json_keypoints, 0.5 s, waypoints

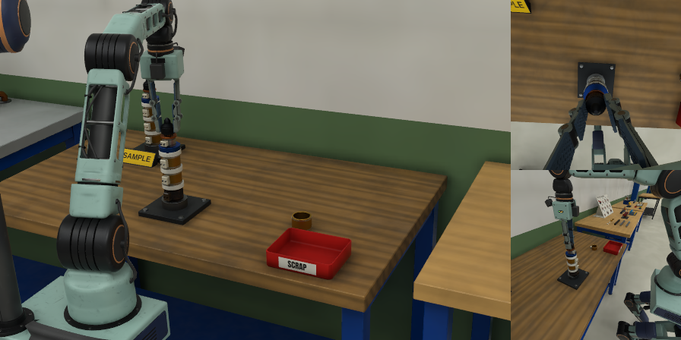R 549 162 244, 0 0 -100, 29 -96 0, 33. Base. Camera -905 -821 818, 82 42 -38, 44 -90 -4
{"arm": {"points": [548.4, 161.8, 364.4, 541.2, 187.0, 244.4, 556.3, 136.4, 244.5]}, "base": [0.0, 0.0, 0.000]}

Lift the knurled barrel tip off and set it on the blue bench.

{"arm": {"points": [548.4, 161.7, 365.6, 525.5, 166.7, 245.5, 571.7, 157.1, 245.6]}}
